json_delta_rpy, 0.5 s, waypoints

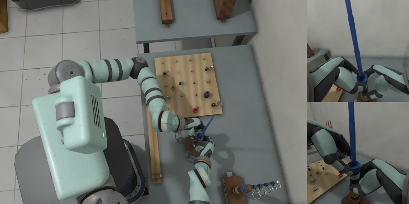R 487 -102 150, -8 70 -71, 99 12 0, 20, tips 13 23 104, 18 55 105, 3 55 105. L 486 -95 200, 19 -54 -82, -94 -34 0, 14, tips 13 -21 105, 12 -58 105, 5 -37 56. Base. Camera 225 -274 1305, 12 32 -94, 93 -37 0

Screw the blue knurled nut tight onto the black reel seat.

{"right": {"position": {"x": 0.1, "y": 0.1, "z": 0.2}, "grip": 0.06, "thumb": {"thumb_x": 0.9, "thumb_y": 10.3, "thumb_z": -2.6}, "index": {"index_x": -0.8, "index_y": -7.0, "index_z": -1.8}, "middle": {"middle_x": 0.7, "middle_y": -4.9, "middle_z": -1.7}}, "left": {"position": {"x": 1.0, "y": -0.3, "z": -0.7}, "rotation": {"roll": 0.1, "pitch": 0.1, "yaw": -3.3}, "grip": 0.00, "thumb": {"thumb_x": -0.2, "thumb_y": -6.1, "thumb_z": -1.0}, "index": {"index_x": 0.5, "index_y": 5.5, "index_z": -1.0}, "middle": {"middle_x": -0.1, "middle_y": -0.2, "middle_z": 0.8}}}
